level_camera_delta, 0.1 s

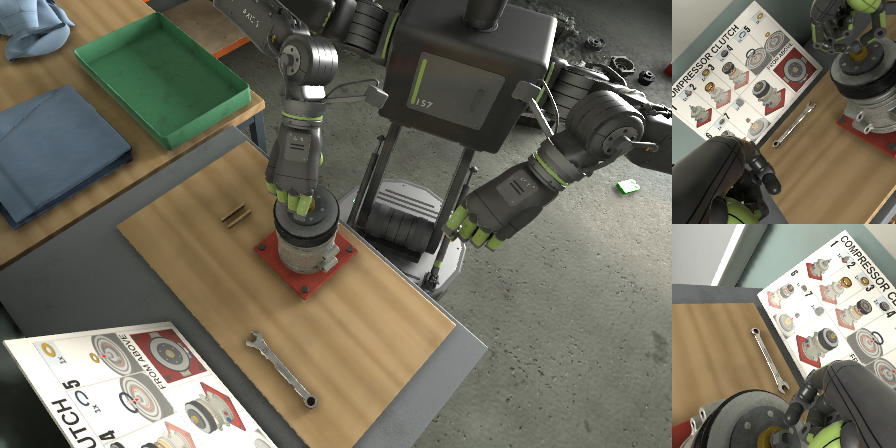R -10 599 390, 2 100 1, -16 1 -99, 10, tips 18 29 107, 17 65 108, 7 44 74, -10 39 65, -22 39 59. L 241 553 321, -1 100 0, 88 1 48, 21, tips 16 -22 106, 17 -72 108, 6 -44 74, -10 -40 66, -21 -39 59. Camera 799, 6 86 50, 100 -7 0

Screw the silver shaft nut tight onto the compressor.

R499500499499454499499t500500500i500500500m500500500r500500500l501500501 L500500500500500500501t500501500i500500500m500500499r500500500l500500499
